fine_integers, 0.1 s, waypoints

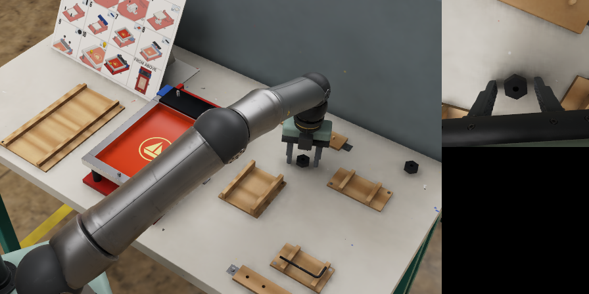R 672 227 19, 0 0 -100, 84 -55 0, 54. Base. Camera 78 -660 1121, 27 65 -71, 92 -39 0
67248,22688,1868,27615,14941,-18,5411,0,0,0

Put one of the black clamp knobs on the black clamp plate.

67248,22691,1890,27574,15066,-3,1411,-35,42,0
